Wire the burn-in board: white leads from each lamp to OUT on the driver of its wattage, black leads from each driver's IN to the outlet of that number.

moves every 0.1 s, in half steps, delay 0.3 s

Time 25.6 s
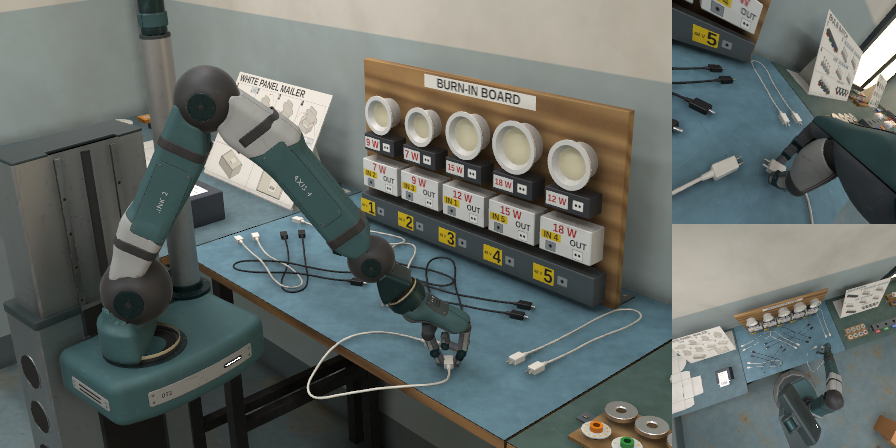C522 R539699576505599516597499476004t514533624i516559626m506545564e449582573

R494510493534538478500i501492497
R494510493532536476500
R494510493533532474500
R496512494535530470500
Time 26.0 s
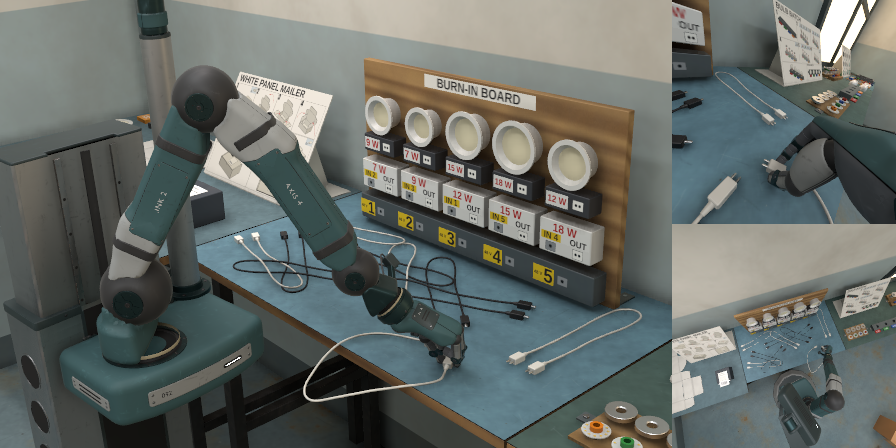C522 R539699575522591534586499448004t515533624i515560626m506545564e449582572

R496512494534528466500
R498512493533524463500
R498514493532520461500
R500514494532518461500
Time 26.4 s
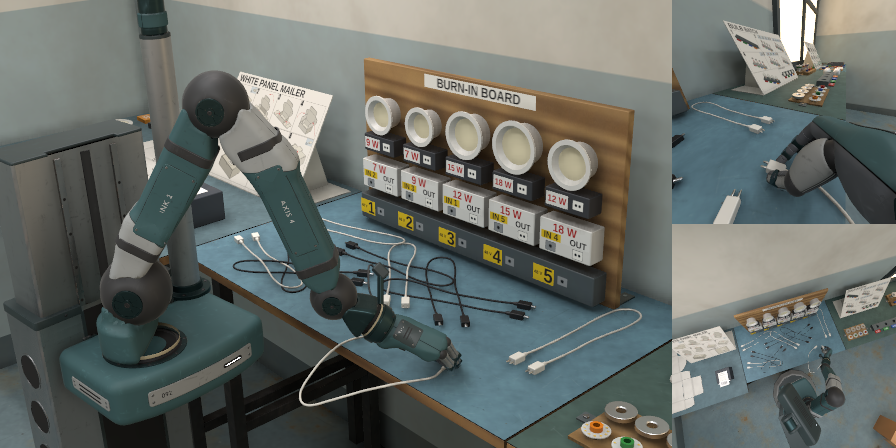C522 R538700575551572547569499428004t517533624i516559625m506545564e453584571

R500512494528512465500t499508498i501494499
R500508496516506480500
hold
hold
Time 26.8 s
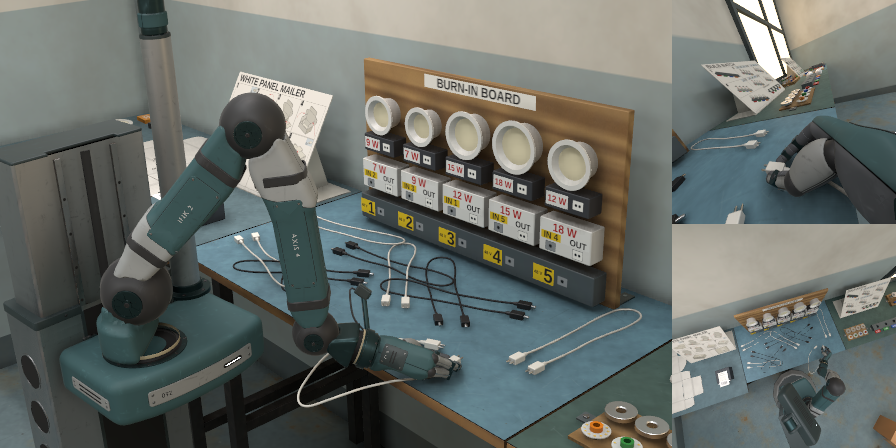C522 R539700574571547552560498420004t517532625i516559625m506545564e466592570

hold
R503498499t499513496i501490496m500499501
R503478499t500519493i502484493
R500454500501500498500t501520493i503483493m500500499
R498440499t501514496i502488496
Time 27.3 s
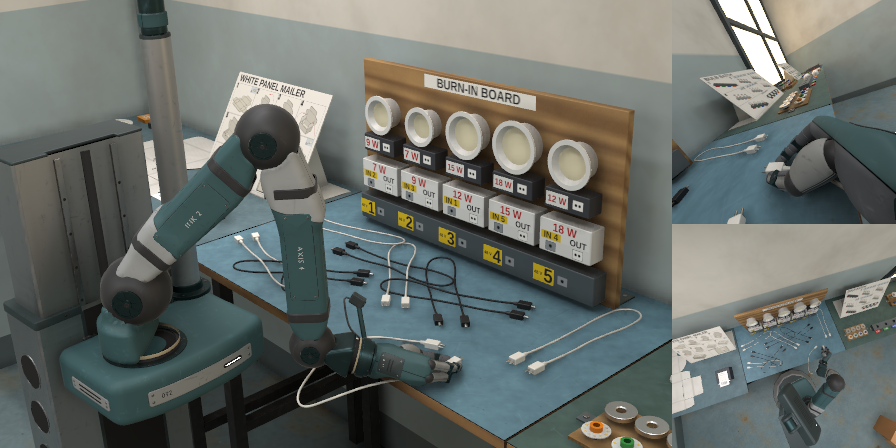C522 R539701573576537553557499418005t517532625i516559626m506545564e471597569

R500442500t500509498i501492498
R502462501
hold
hold
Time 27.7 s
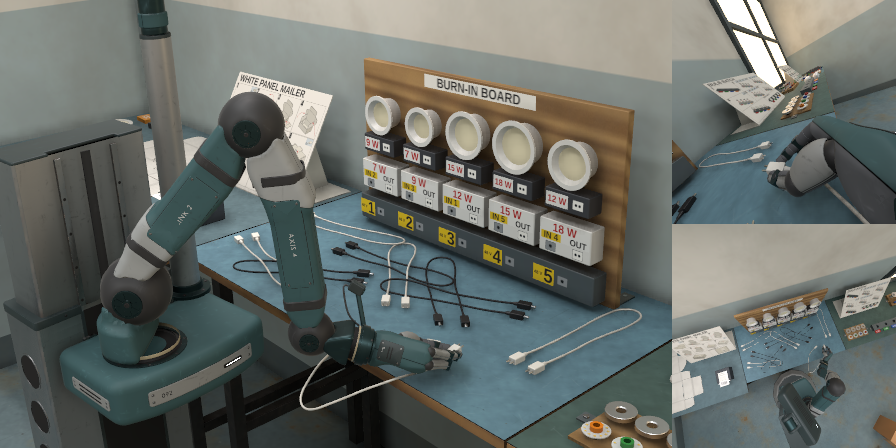C522 R539695573577537553557499418003t516534624i516559625m507544564e464591570

hold
hold
B495500500
B486500500
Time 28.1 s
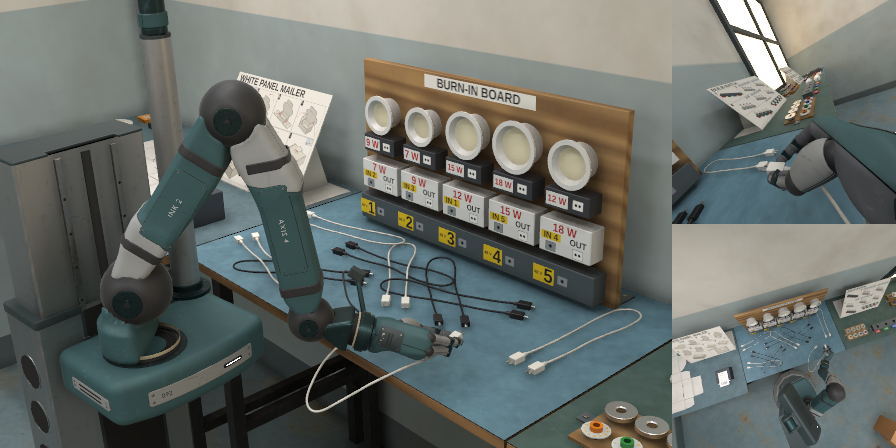C522 R539688573577537553557499418004t516533625i515560626m507545563e459587570

B476500501
R497498501 B466500501
B457500501
B449500501
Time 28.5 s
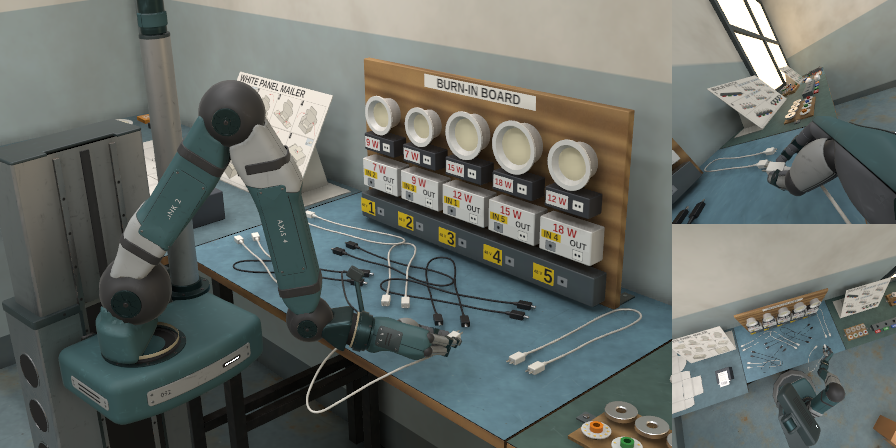C522 R538689575577537553557499418004t516533625i515560626m507545563e457587572

B442500502
B436500502
B432500502
B429500502
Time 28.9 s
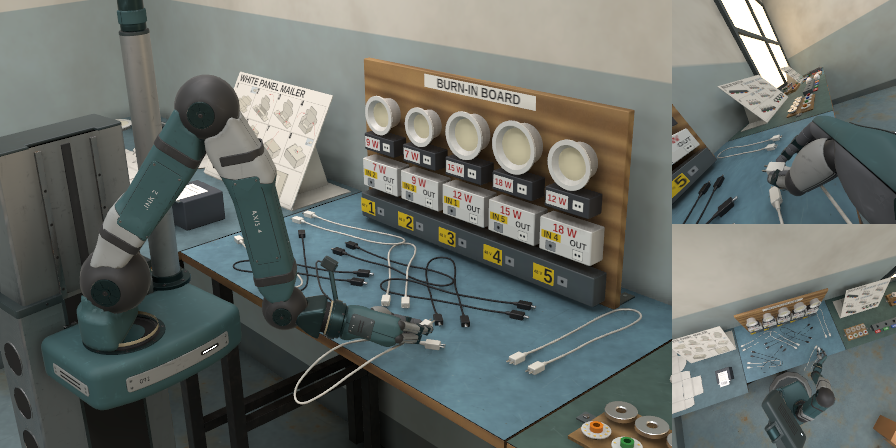C522 R528688585577537553557499418004t516533625i515560626m507545563e446587584

B427500501
B427500501
B429500501
B432500502
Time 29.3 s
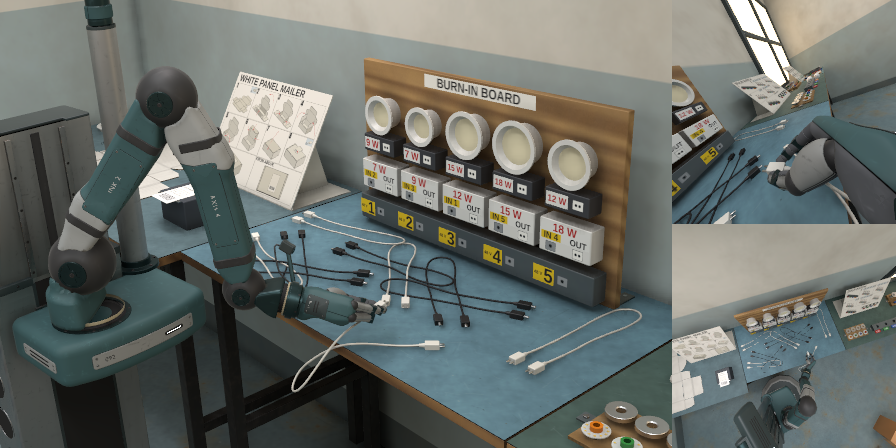C522 R507688607576537553558499418004t515533625i515560626m507545563e426587604

B436500502
B441500502
B448500501
B457500501
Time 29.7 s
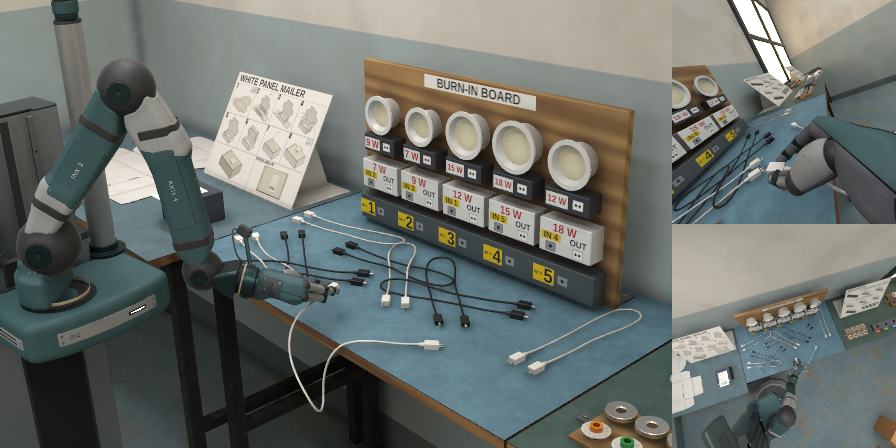C522 R486688628576537553558499418004t515533625i515560626m507545563e406587625

B466500500
B476500500
B485500500
hold
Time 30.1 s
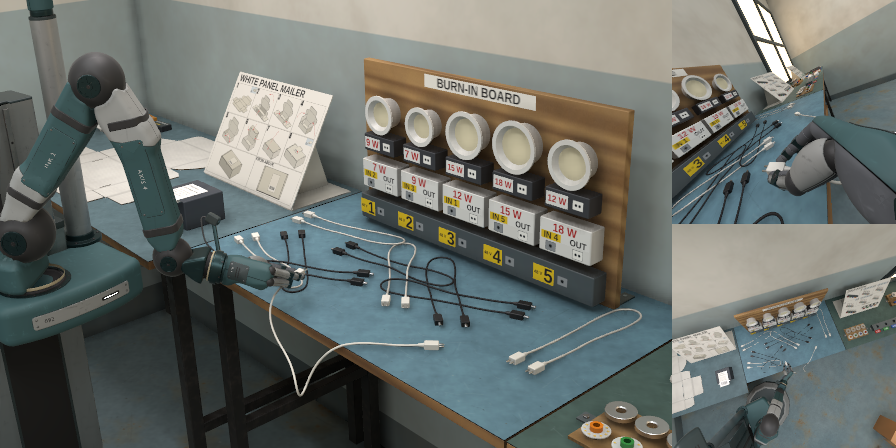C522 R470688645576537554558498419004t515533625i515560626m507545563e390587640

hold
hold
hold
hold
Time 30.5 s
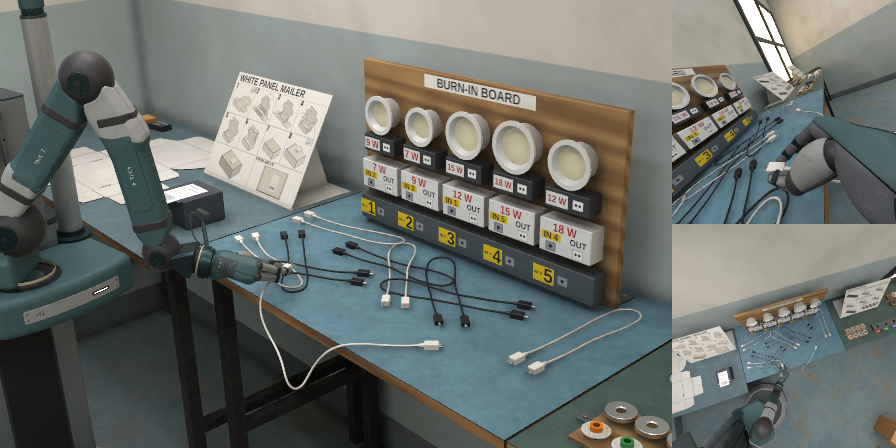C522 R466688650576537554558498419004t515533625i515560626m507545563e385587646

R552486504497498503500
R605474509495494509500
R634466513492494510500t501510497i502490497
R633466511492494510500t501512496i502488496
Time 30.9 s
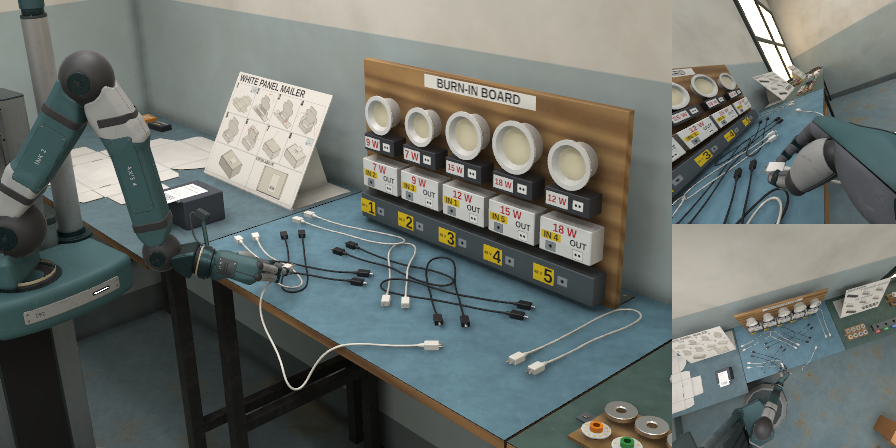C522 R466688650576537554558499419004t515533625i515560626m507545563e385587645

R633464509492494510500t501514495i502486495
R633466509492494510500t501515495i502485495
R633464509492494510500t502517494i503483494
R631464508492494510500t502519493i503481493
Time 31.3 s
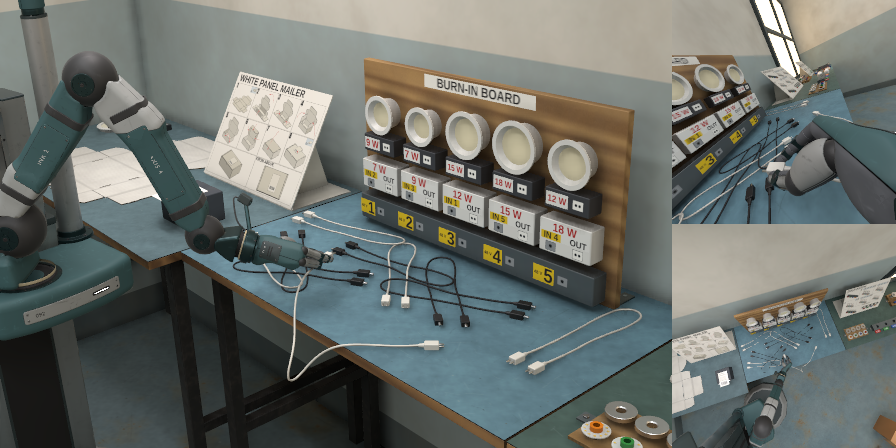C522 R486684652572542555561498421004t515534624i516560626m507545563e387588647

R631466508493494508500
R631468508493494508500
R626472511493494508500
R617480513493494506500
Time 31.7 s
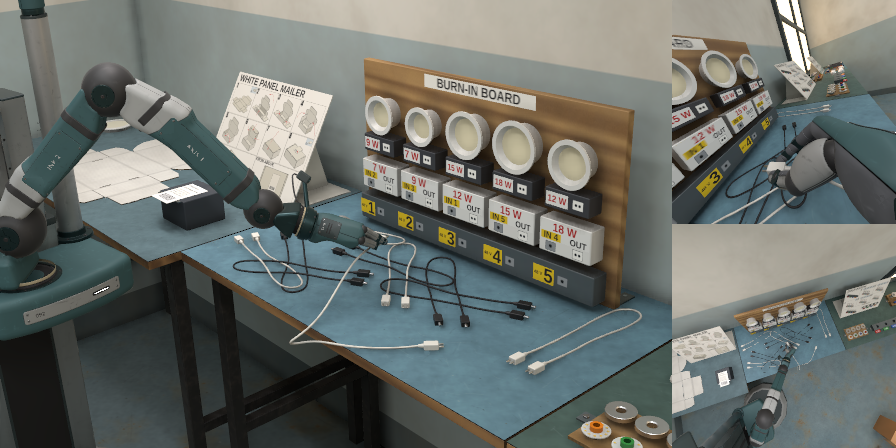C522 R513677655566550556565499424003t515534624i516559626m507545563e395595647

R593498520495494502500
R569514526497496501500
R549522529500496500500
R539522527500496500500
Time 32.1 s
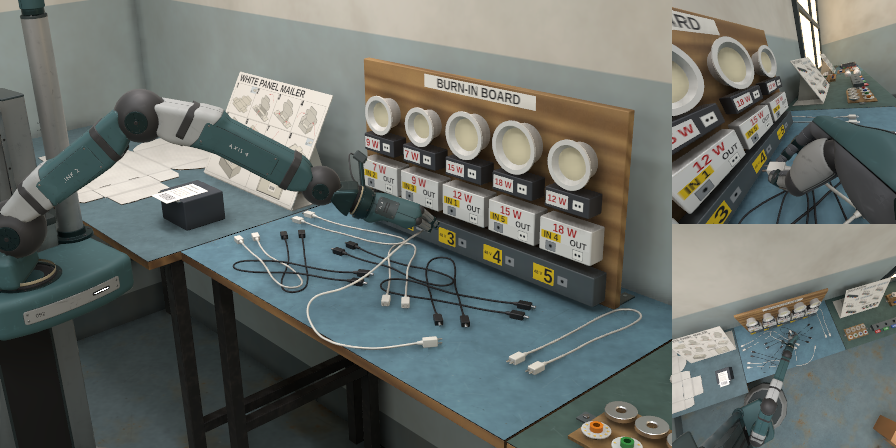C522 R542671659560558555569499427003t515534624i516559626m507545563e408609649

R530516524
R523506517501498498500t501513496i502487495
R514502509t501508497i502491497m500501499
hold
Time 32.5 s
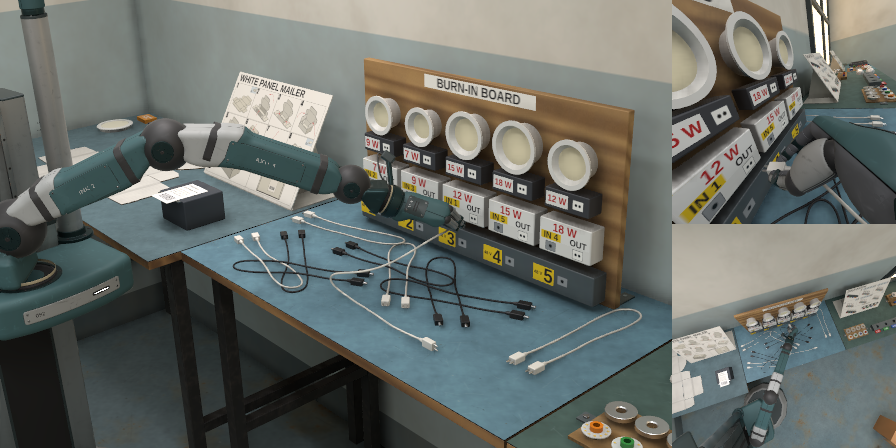C522 R553674664557559557571499430003t515534624i516559626m507545563e417623651

hold
Rt501509498
hold
hold
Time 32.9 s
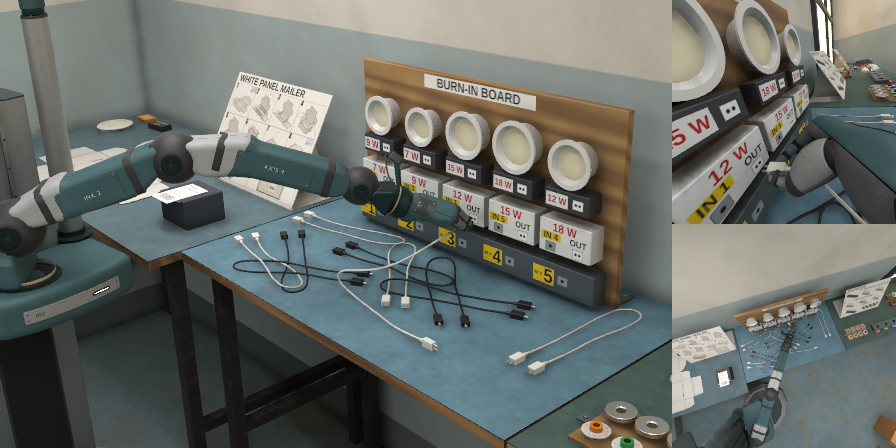C522 R557676668557559557572499431004t515533624i516560626m507546562e419629652

hold
hold
hold
hold
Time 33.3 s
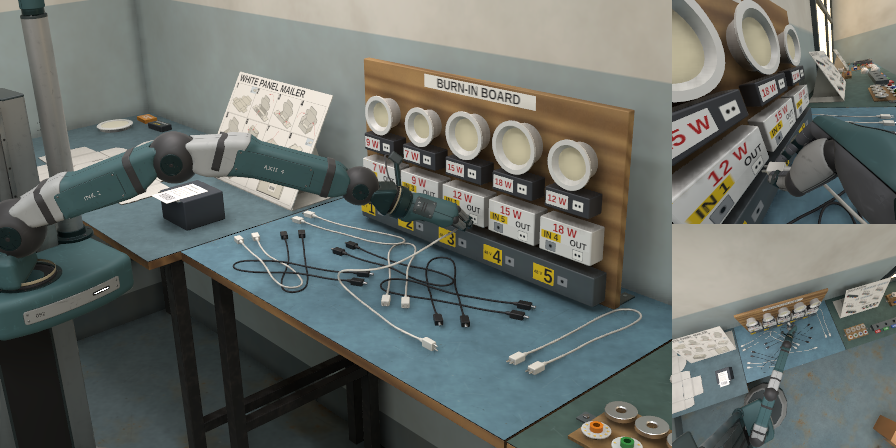C522 R557676667557559557572498430004t515533624i516559626m507546562e419629652

R499498502
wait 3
R506496502500500506500
R511494504498500510500
R511496504499498508500
R506500502t502510497i501491497
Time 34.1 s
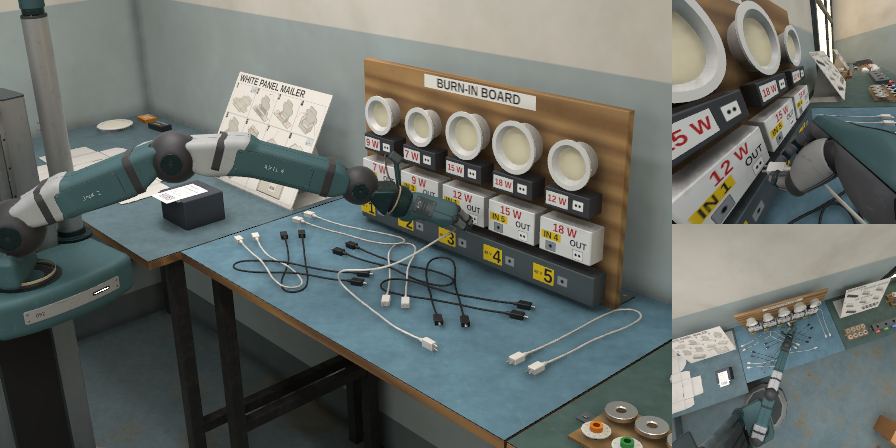C522 R557675668557559558572498431004t515533624i516559626m507546562e419628652

R503500503
R503498503i501492498
R505498504
Rt501509497
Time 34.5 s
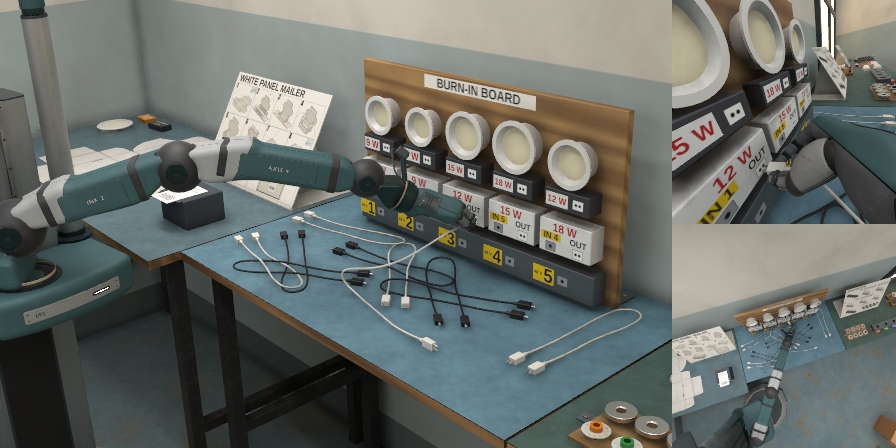C522 R558675668553562557572502431004t515533624i516559626m507546562e420634652

R503500503
R503500503
R503502503i501489497
R502500505t502511497i501488496
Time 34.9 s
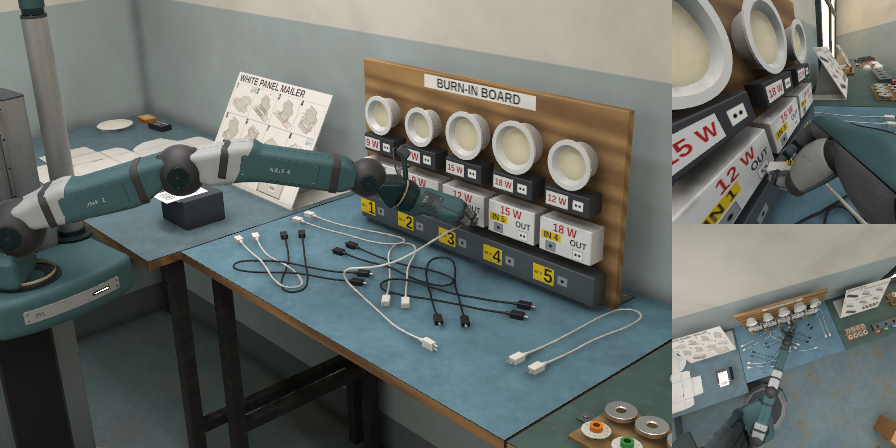C522 R559675669553562558572502431004t516534624i516560626m507546562e421635652

Rt503513496i502486495
Rt503515495i502485494
Rt504517494i503483494
Rt504519493i503482493
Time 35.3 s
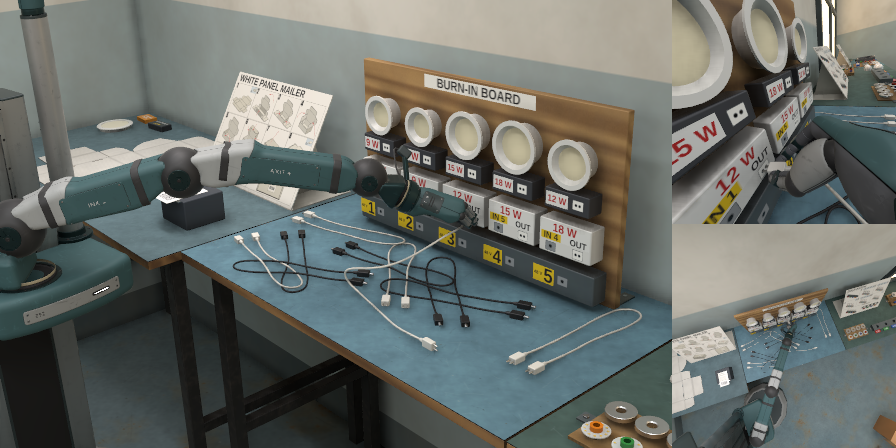C522 R560675669553562558572502431004t515534624i515560626m507546562e421637653

hold
hold
R499500508t505526489i505474488m500499501
R498502512500498500500t505529487i506471486
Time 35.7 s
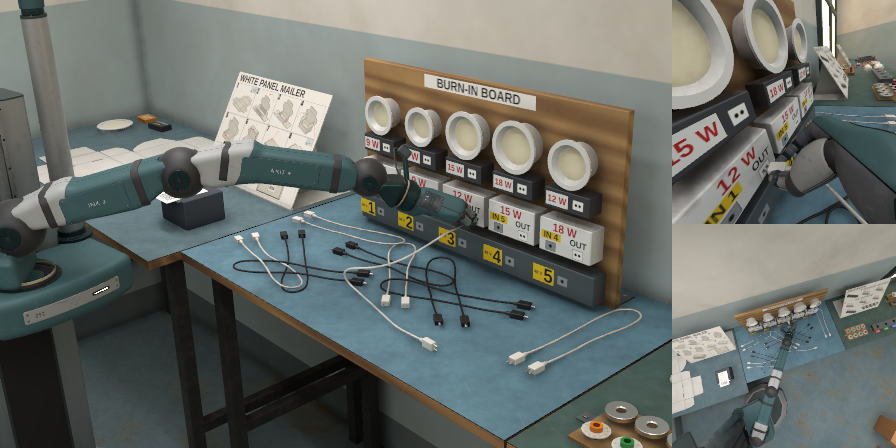C522 R560675669553562558572502431003t515534624i516559626m507546562e421637653

R497502514t505529487i506470486
R497502514
R498502516500498500500
R497502518
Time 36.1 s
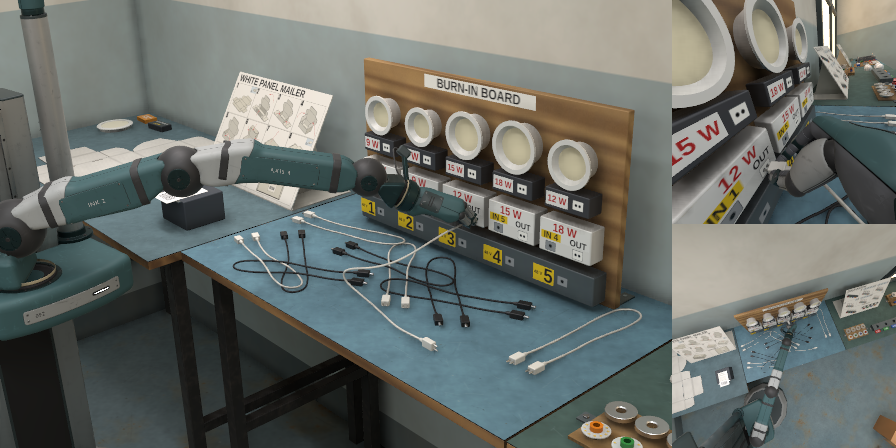C522 R559675670553562558573502431002t515535623i516559626m507545563e421636653

R499502521
R498502523500498500500
hold
hold
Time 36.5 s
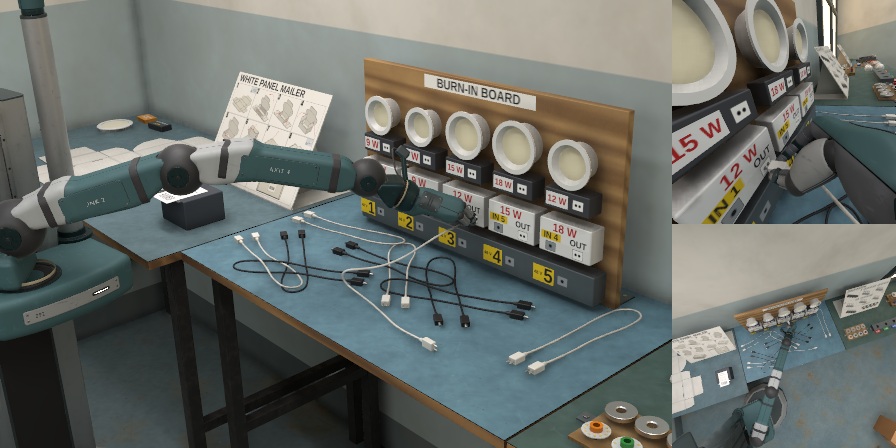C522 R559675670553562558573502432001t516536623i515560626m507545563e421635653

hold
hold
hold
Rt502527488i506468484
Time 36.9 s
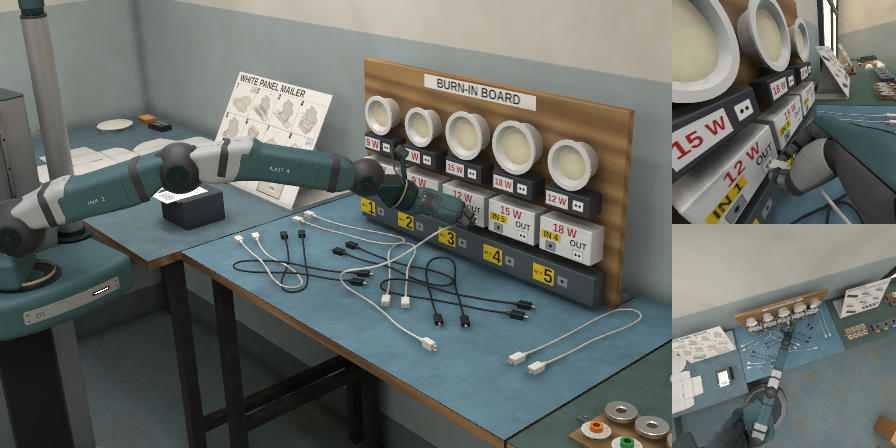C522 R559675671553562558573502432001t517536623i515561626m507545563e421634653

hold
hold
hold
hold
R500502513
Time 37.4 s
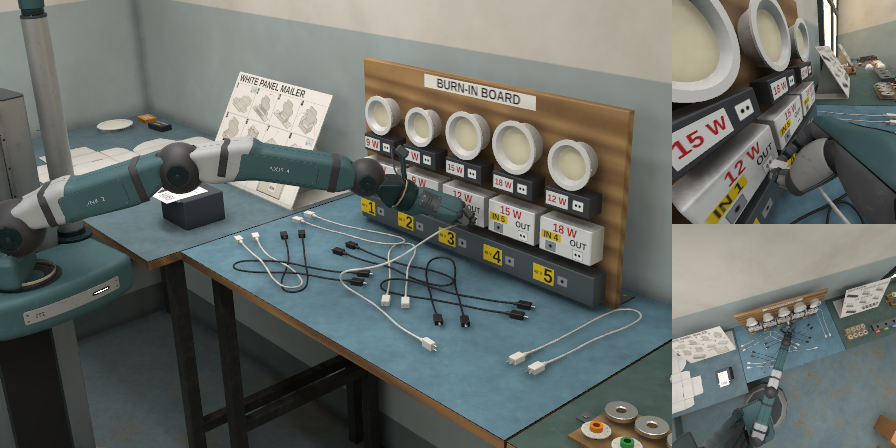C522 R559675671553562558573502432001t516537623i516561626m507545563e421634653

hold
hold
R499500515
hold
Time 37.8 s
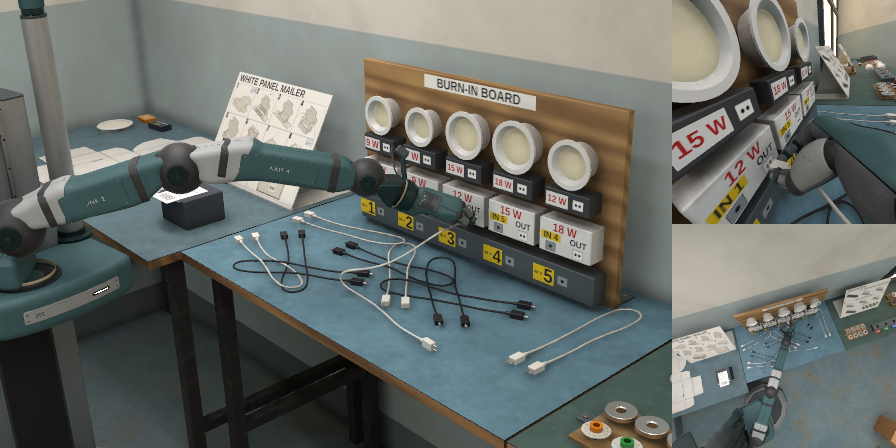C522 R559675671553562558573502432001t516537623i516562626m507545563e421634653

hold
R504502518
R507504522
R506506524500496500500
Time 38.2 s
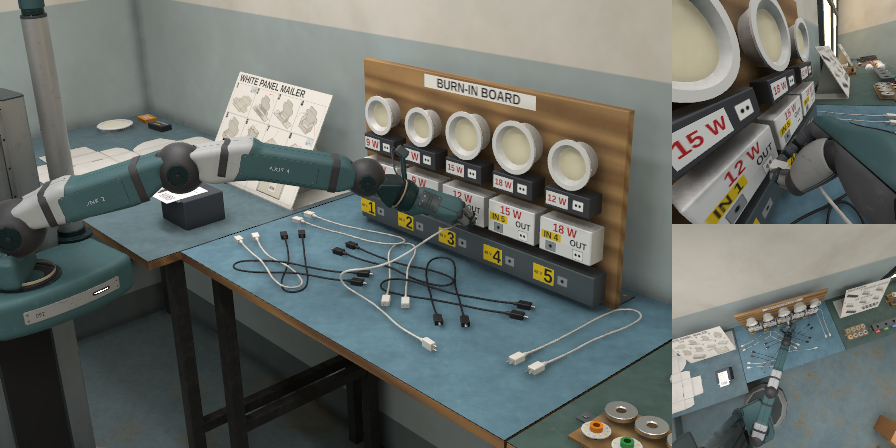C522 R559675671553562558573502432001t516537623i516561626m507545563e421634653

R507506526
R505502527
R505504527
R507504528
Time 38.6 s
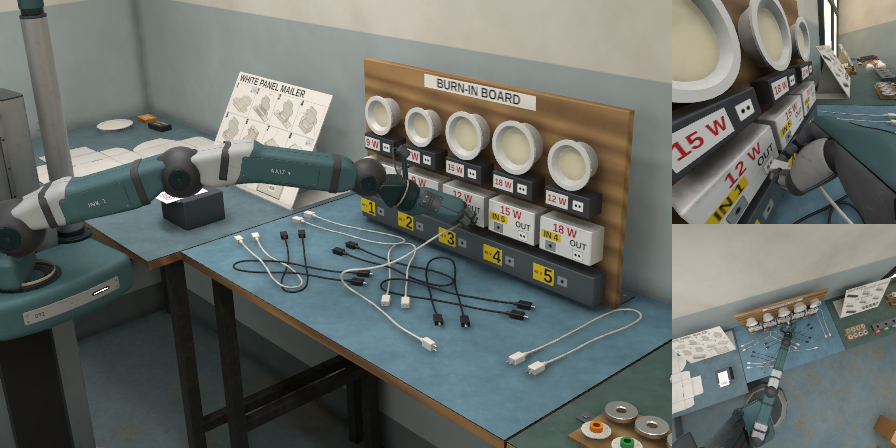C522 R559675671553562558573502432001t515537623i516561626m507545563e421637653

R507506528
R505506527
hold
hold
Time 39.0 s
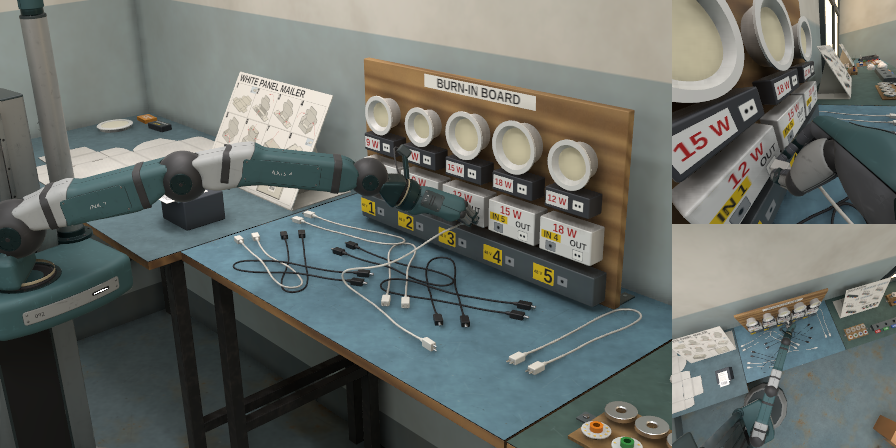C522 R560675672552562559573502432001t514537623i515562626m507545563e422639654

R504506529
hold
hold
R504506529
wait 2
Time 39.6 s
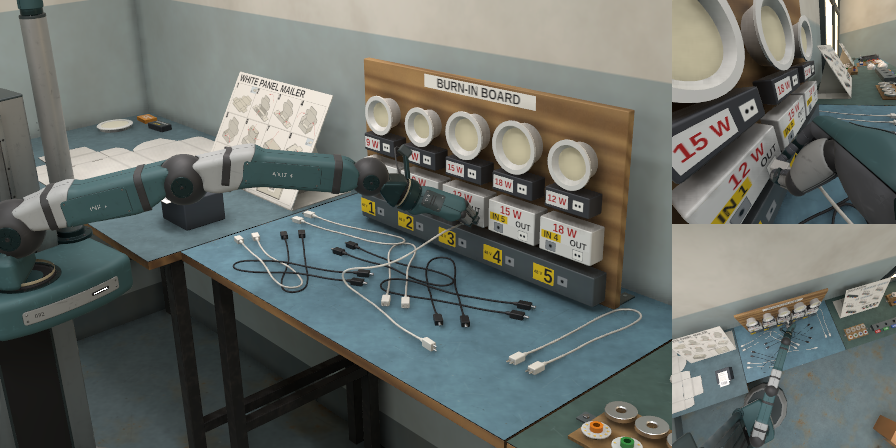C522 R560675672552562559573502432001t515537623i515561626m507545563e422640654

R504506525t502515494i503481493
R503504520t500501500i500498500
R501502515t500498500i500502500
R501502509500498500500t500497500i500504500
R500500504500500500500t500492500i500507500m500500502
R500498500t500491500i500507499
R495492496t501494501m500499507
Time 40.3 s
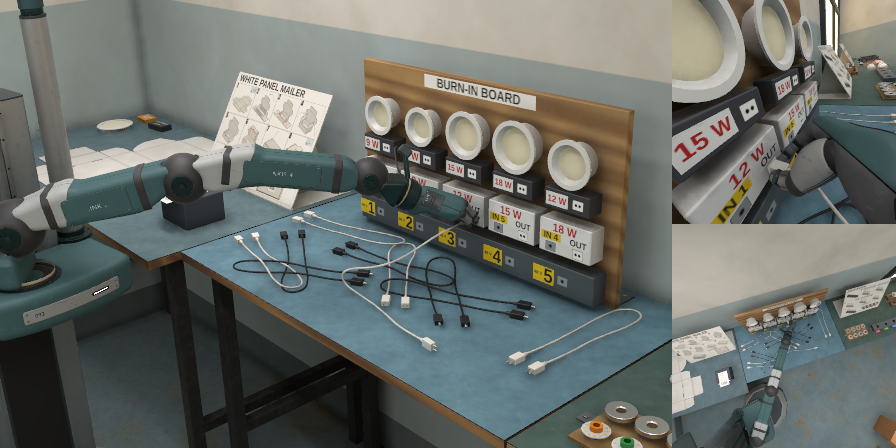C522 R560675672552562558574502432004t514535624i515563626m507545563e422639654

R491488490m500499504
R485480484500502500500i500500501m500500506
R479470477i500498500m500500505
R468458467500504500500i500497500
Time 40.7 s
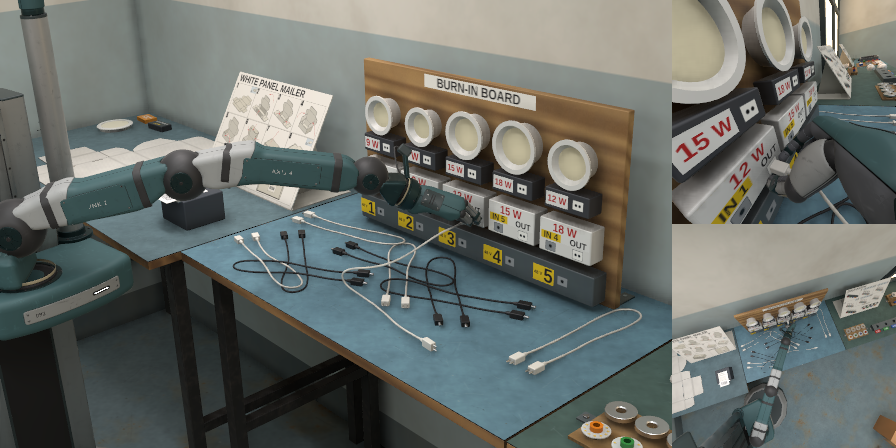C522 R560675672552562558573502432015t515527624i515569625m507544566e421637654

R453452459499504502500
R432476447497504503500
R420506445493504506500
R442516459m499500501
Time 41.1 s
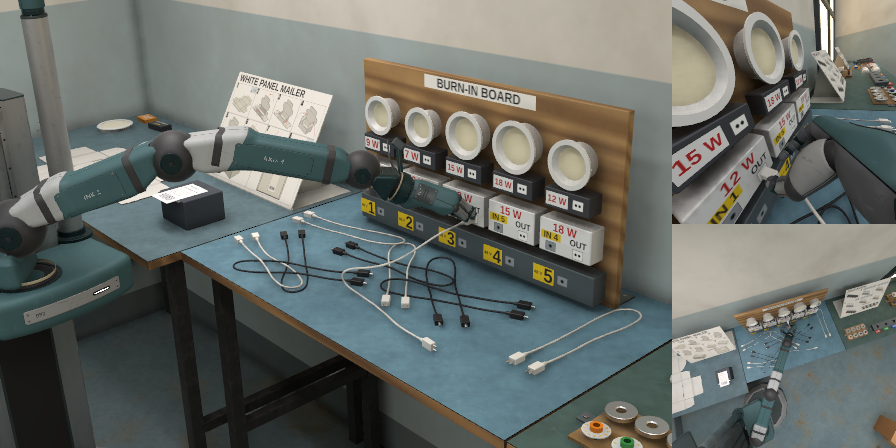C522 R557670668554562557572502431015t515526624i515569625m507544572e418626652

hold
R498504499m500500501
hold
hold
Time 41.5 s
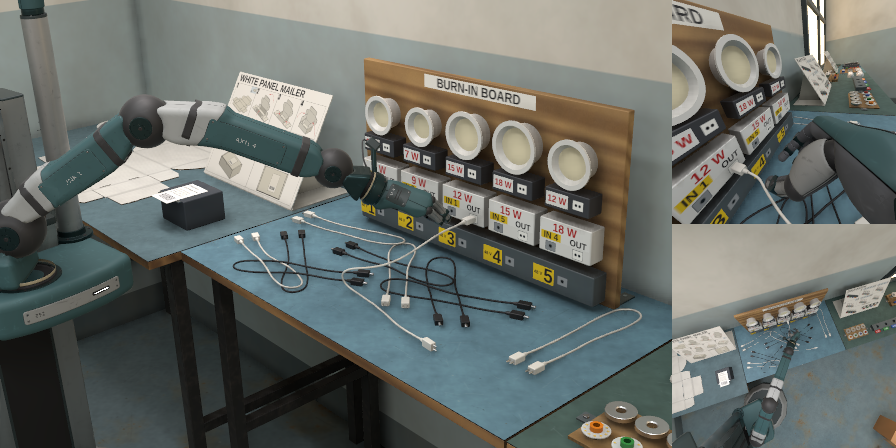C522 R543667657554564554570501428014t515526624i515568625m507543573e408609648

B506500500
B516500500
B528500500
B539500500
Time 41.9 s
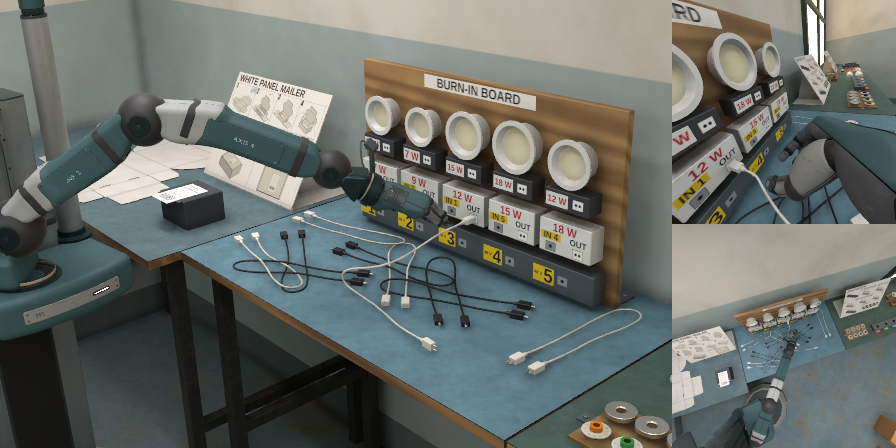C522 R542668656554565554570501428014t515526624i515568625m506543574e408609648

B549500499
B558500499
B564500499
B568500499
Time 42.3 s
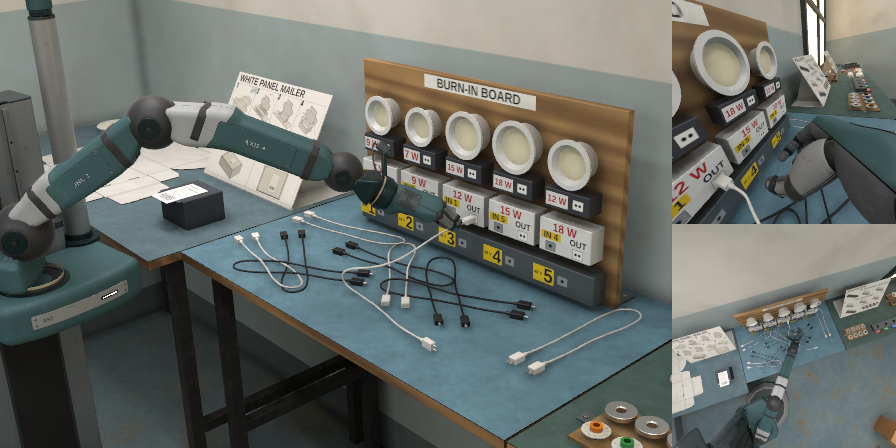C522 R549668649554565553570501428014t515526624i515568625m507543574e415609641

B570500499
B570500499
B567500499
B563500499
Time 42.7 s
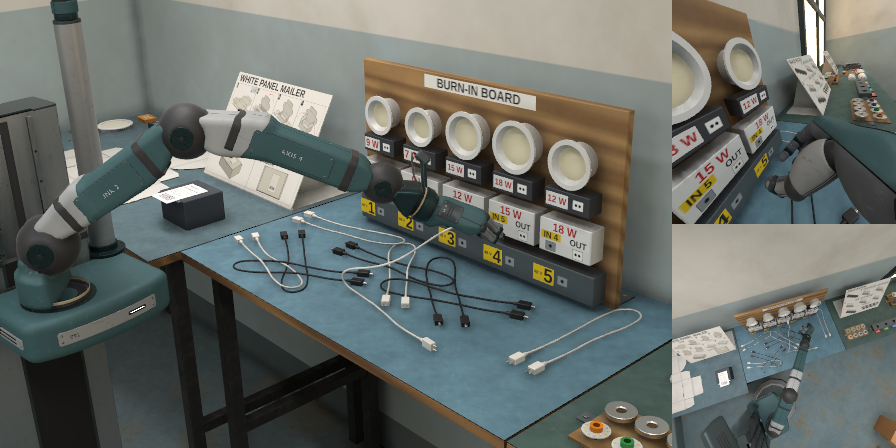C522 R567668631554565553570501428014t515526624i515568625m507543574e433609623

B557500499
B549500499
B539500499
B528500499
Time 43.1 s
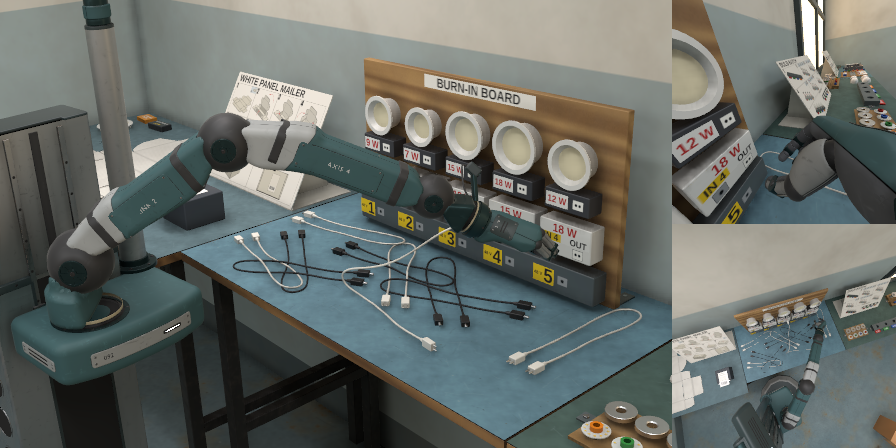C522 R587668611554565553569501428014t515526624i515568625m507543574e453609603

B516500500
hold
hold
hold
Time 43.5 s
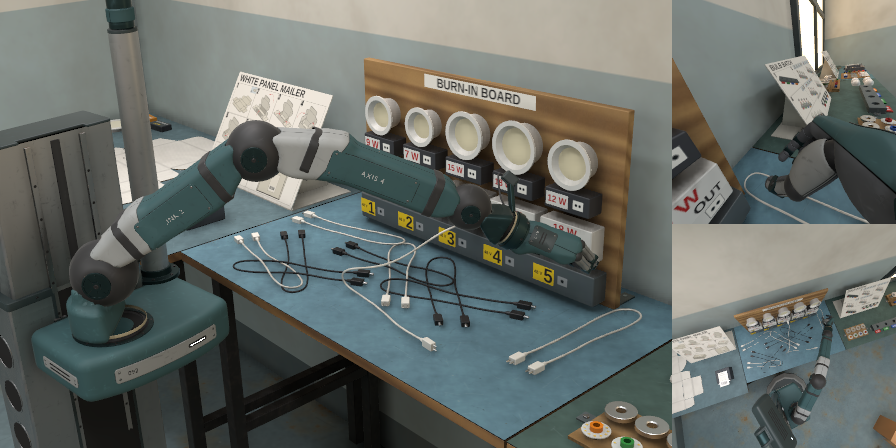C522 R598668599554565553569501428014t515526624i515568625m507543574e465609591

hold
R461518473497502503500
R423536450493504506500
R401544433491504507500
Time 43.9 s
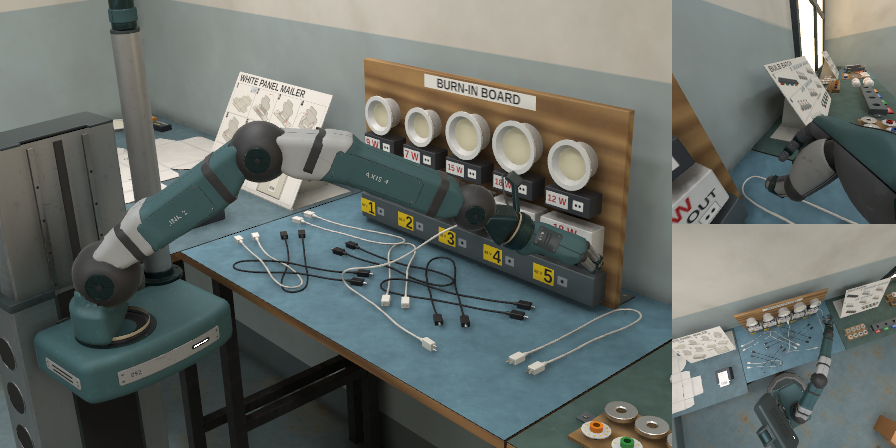C522 R600668597554565553569501428014t515526624i515568625m507543574e466609590

R402548436490504509500
R403548434492506510500
R401546433492506510500
R401546433492506510500
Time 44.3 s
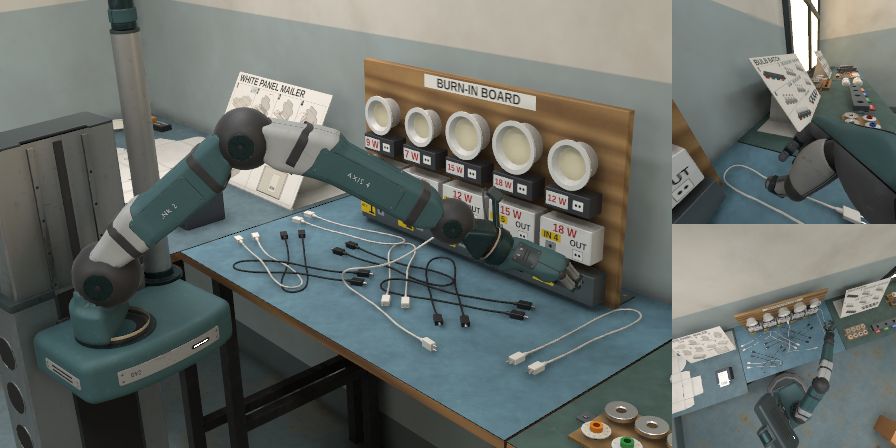C522 R587674589553569550568500426014t515526624i515568625m507543574e459601587

R408544438492506510500
R441528459
R477512483
hold
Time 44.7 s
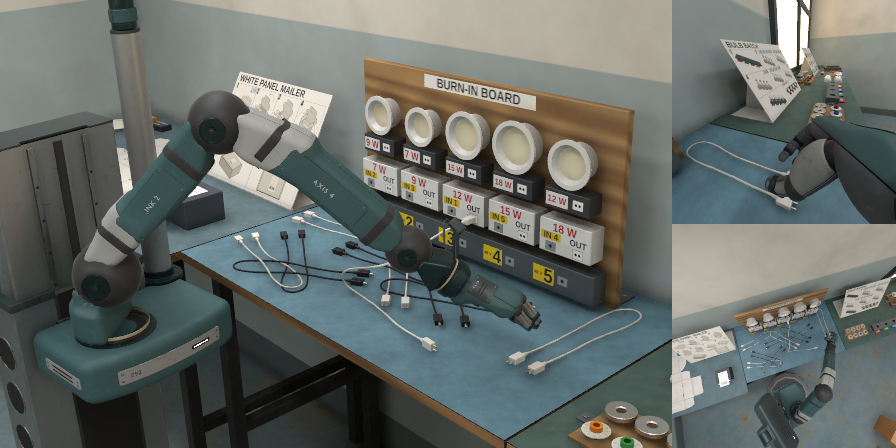C522 R567684575551574543565500424014t515526624i515568625m507543574e451593583

hold
R499498497500500500500
hold
hold
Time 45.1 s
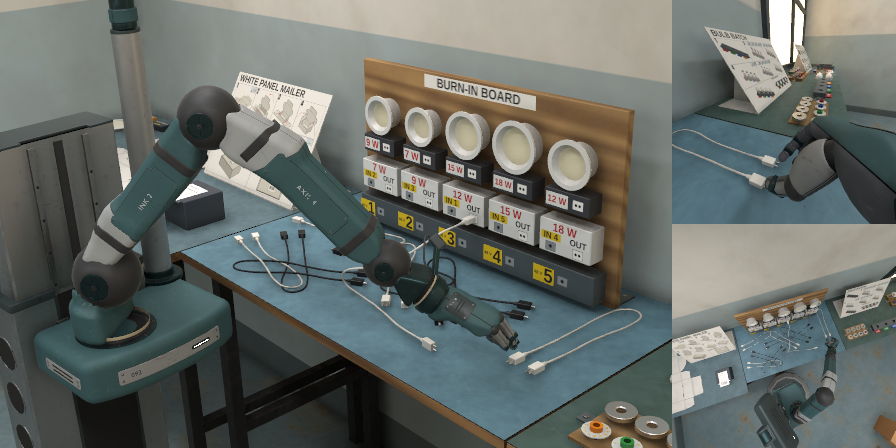C522 R560688570550577541563500423014t515526624i515568625m507543574e448591581

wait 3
R501500498
R501502496
hold
R500500500
hold
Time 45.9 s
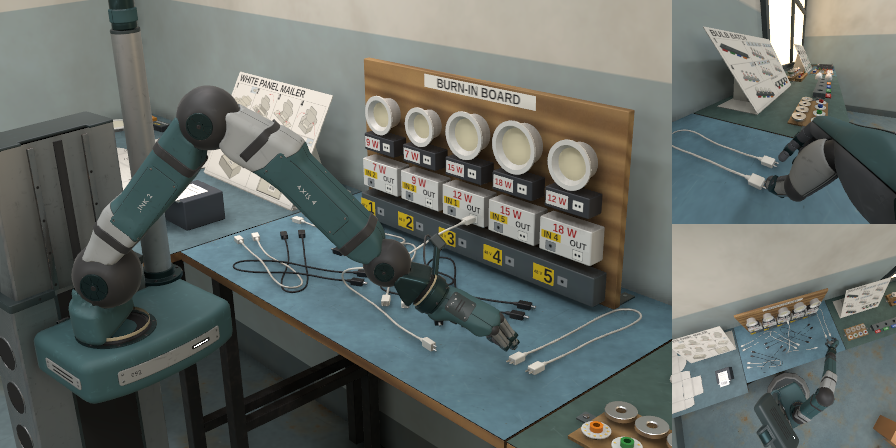C522 R560688570550577541563500422014t515526624i515568625m507543574e448591581

R503502503
R517516513500498500500
R531532524500494500500
R535542528500494500500
R529542526500494500500
